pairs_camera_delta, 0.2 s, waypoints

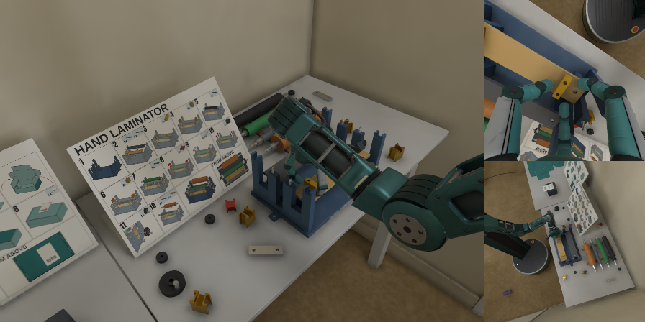R 169 47 804, 13 70 70, -73 54 -41, 46, tips 0 -30 153, 28 16 153, -27 15 153. Base. Camera 695, -7 -75 -66

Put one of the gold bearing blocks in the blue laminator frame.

position x=-12 y=-31 z=-17 rotation rx=+1.3 ry=-0.4 rz=+4.8 grip=-1 thumb thumb_x=+0 thumb_y=+0 thumb_z=+0 index index_x=-2 index_y=-1 index_z=+0 middle middle_x=+1 middle_y=+0 middle_z=+0 | base forward=+0 left=+0 turn_left=+0.0
